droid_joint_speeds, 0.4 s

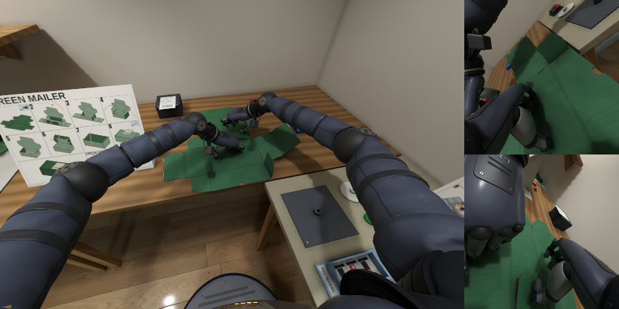R joints 74 29 -78 56 103 -44 -48, 721 -138 23, 20 7 -98, 50 85 17, 31, tips 17 15 108, 16 79 109, 6 44 75, -10 40 66, -21 39 59. L joints 73 10 -81 67 88 -53 -33, 584 -90 1, 8 0 -100, -13 99 -1, 33, tips 16 -14 108, 15 -80 109, 6 -44 74, -10 -40 66, -22 -39 60. Torso joints 584. Base. Head -11 47. Camera 124 -14 516, 67 -13 -73, -19 -98 0

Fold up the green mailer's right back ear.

[0.02, 0.01, 0.00, 0.01, -0.05, -0.03, 0.03, 0.66, -0.002, -0.003, -0.001, 0.000, 0.000, 0.000, 0.000, 0.000, 0.000, 0.000, 0.000, 0.000, 0.000, 0.000, 0.000, 0.00, 0.00, 0.00, 0.00, 0.00, 0.00, 0.00, 0.63, -0.001, -0.003, 0.000, 0.000, 0.003, -0.001, 0.000, 0.000, 0.000, 0.000, 0.000, 0.000, 0.000, 0.000, 0.000, 0.000, 0.000, 0.000, 0.000, 0.00, 0.00]
